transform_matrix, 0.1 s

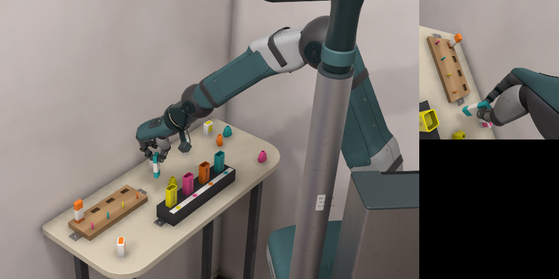R 428 426 132, 25 -9 -96, 37 93 1, 1, tips 16 34 125, 16 56 126, 7 44 68. Base. Camera -905 455 1083, 82 -10 -56, -10 -99 3
matrix: -0.895 0.365 0.255 0.428 0.355 0.931 -0.088 0.426 -0.269 0.012 -0.963 0.132; gripper: 0.001; thumb: 0.016 0.034 0.125; index: 0.016 0.056 0.126; middle: 0.007 0.044 0.068
base: 0.000 0.000 0.000

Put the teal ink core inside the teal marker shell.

matrix: -0.846 0.488 0.217 0.452 0.475 0.873 -0.112 0.368 -0.244 0.009 -0.970 0.149; gripper: 0.000; thumb: 0.016 0.039 0.123; index: 0.017 0.051 0.125; middle: 0.006 0.044 0.069
